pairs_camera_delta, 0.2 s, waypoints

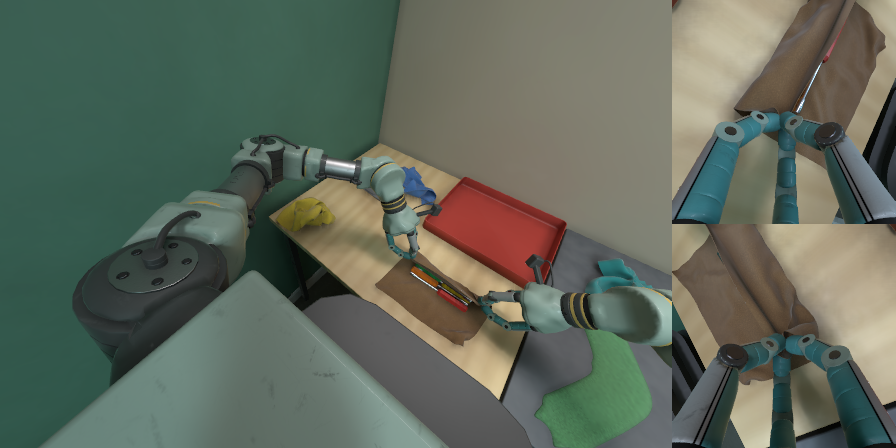R 361 189 536, -41 23 88, 81 54 23, 2, tips 0 -6 147, 5 7 147, -12 4 145. L 211 82 625, 41 82 40, 24 33 -91, 0, tips 0 2 147, 5 -8 146, -10 -2 144. Base. Camera 591, 0 -64 -77

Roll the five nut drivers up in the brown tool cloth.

R: position x=-2 y=+3 z=+0 rotation rx=+1.3 ry=-0.6 rz=-3.6 grip=-2 thumb thumb_x=+0 thumb_y=+12 thumb_z=-7 index index_x=-14 index_y=-12 index_z=-9 middle middle_x=+9 middle_y=-3 middle_z=-5 | L: position x=-2 y=+2 z=+0 rotation rx=+1.8 ry=+3.2 rz=+1.7 thumb thumb_x=+0 thumb_y=-11 thumb_z=-6 index index_x=-11 index_y=+11 index_z=-8 middle middle_x=+9 middle_y=+1 middle_z=-4 | base forward=+0 left=+0 turn_left=+0.0
